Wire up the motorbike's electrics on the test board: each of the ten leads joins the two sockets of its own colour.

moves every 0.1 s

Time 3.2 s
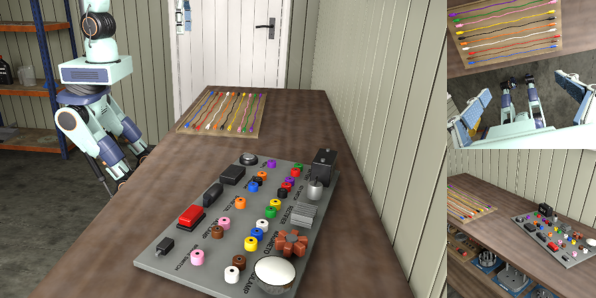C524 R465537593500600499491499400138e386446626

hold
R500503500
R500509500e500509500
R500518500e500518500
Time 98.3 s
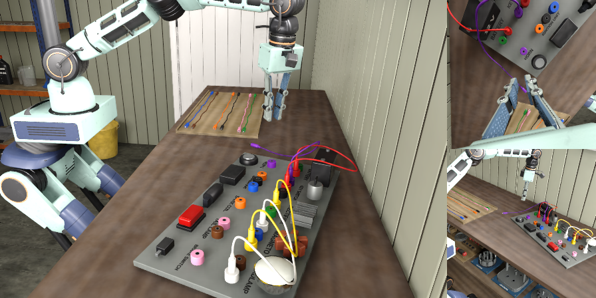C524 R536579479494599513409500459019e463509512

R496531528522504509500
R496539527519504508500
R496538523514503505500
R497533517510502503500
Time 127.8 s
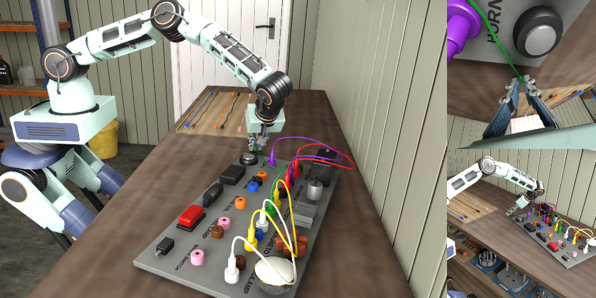C524 R528611497493578562401500489012e467522501

hold
hold
hold
hold
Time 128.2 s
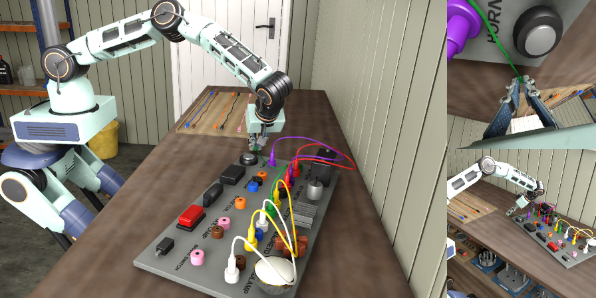C524 R528611497493578562401500489010e467522501

hold
R500495499499500500500
R500488499498500500500
R501478497495499499500
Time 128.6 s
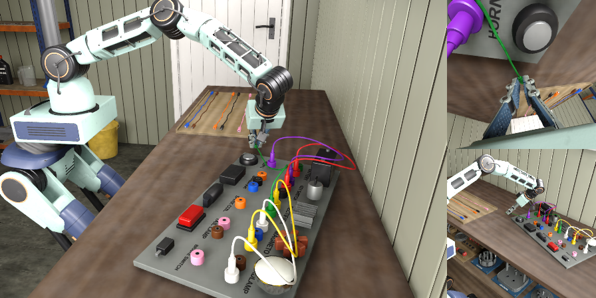C524 R528607496493579561401500489010e467520502

R503470495492498499500e494481514
R505463492487495498500e494480518
R509461490483493498500e493481520
R511460488480491497500e494483520
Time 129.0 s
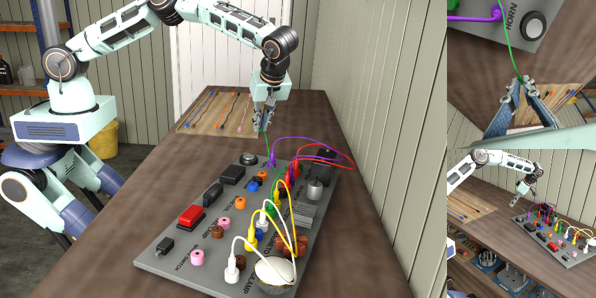C524 R531591492492591542402500481010e464511509

R513463488479490496500e494486521
R513468487479489494500e494487522
R513471485479489493500
R514476483480489493500
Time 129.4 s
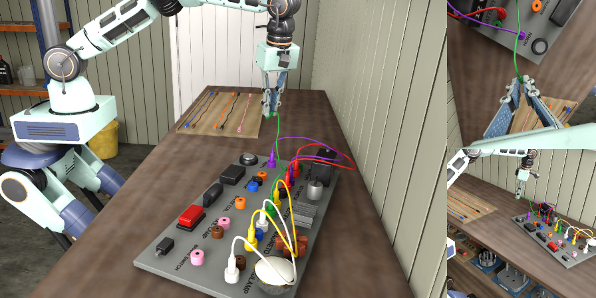C524 R536577486497599511406500465010e461505518

R515481481480489492500
R515489479480490491500
R515492478480490490500
R516497476480489489500
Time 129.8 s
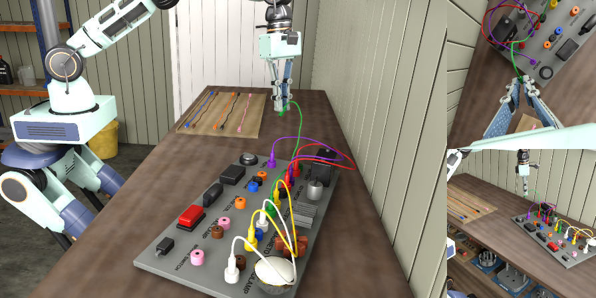C524 R543572477511598482413500450010e457501528

R516500475481489489500
R515502474481490488500
R513507475482490487500
R511520479484490487500e493499522
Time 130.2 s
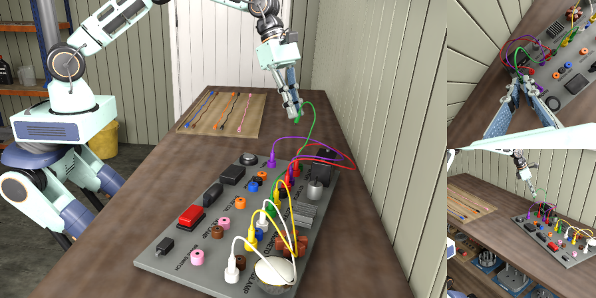C524 R550574467532586461422500437010e453498537

R507533483486492489500
R503539489489494491500
R500537495493496493500
R499531498497498496500
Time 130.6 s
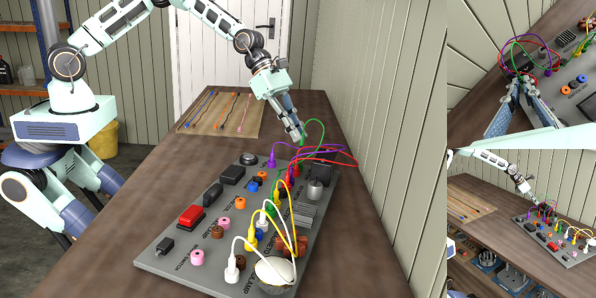C524 R551589463546575453428500431010e453500542

R499523498499499499500
R499515499
R499510500500500500500
R500505500
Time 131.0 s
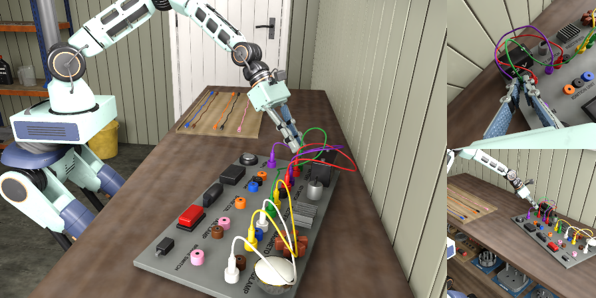C524 R551595462547574452429500430010e455502542

hold
hold
hold
hold
R499503500
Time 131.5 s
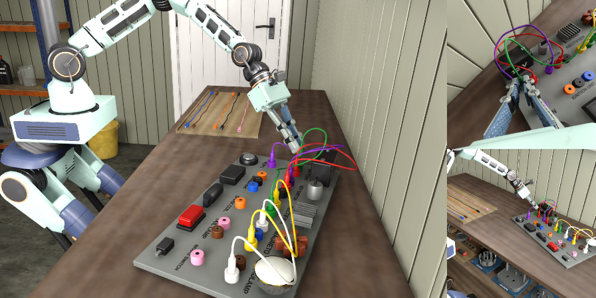C524 R551595462547574452428500430010e455503542

R499506500
R499510500501500499500
R500511501
R499511501
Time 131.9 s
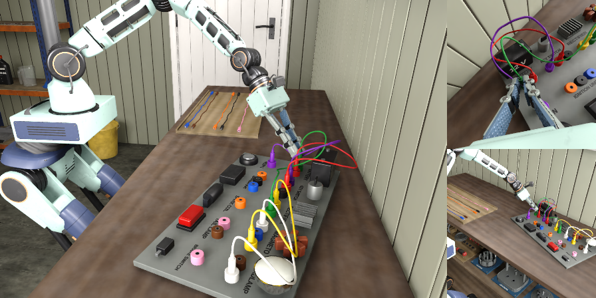C524 R551599462547574453428501430010e456503541

R499511501501500501500
R498512501501500502500
R497516501502500503500
R497518501
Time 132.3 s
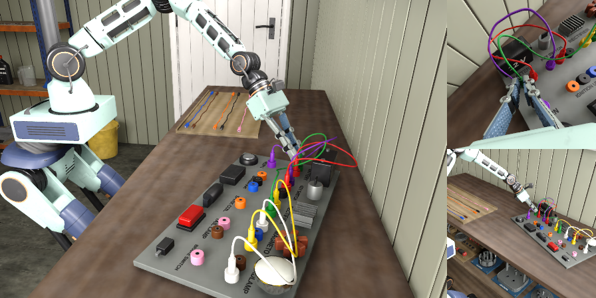C524 R551601463548574453429502430010e457504540

R496518501502501504500
R496516501
R497515501
R497511500502500503500
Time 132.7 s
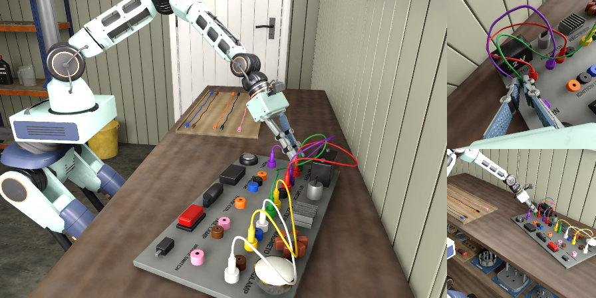C524 R551602463547574453428501430010e457505540

R498507500501500502500
R499502500501500501500
R500498500500500500500
R500497499
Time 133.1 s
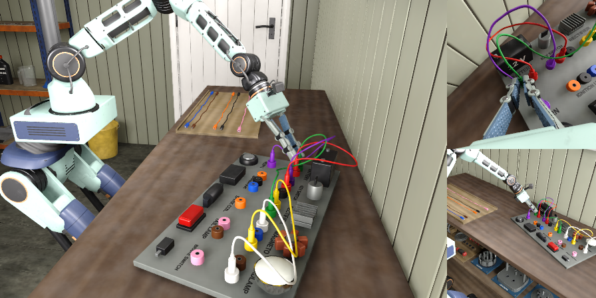C524 R551602463547574453428502430010e457505540

hold
hold
R500497500500500500510
R500497500499500500505
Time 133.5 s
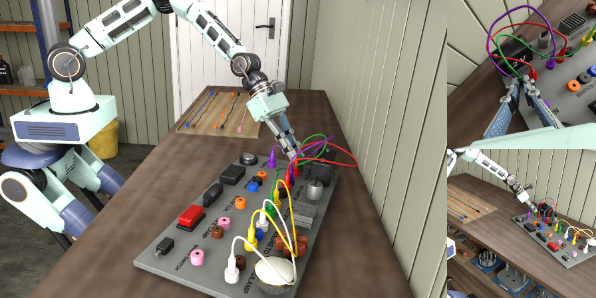C524 R551602463547575453429501430012e457504540

hold
R500502501500500500500
R499499501
R497494502
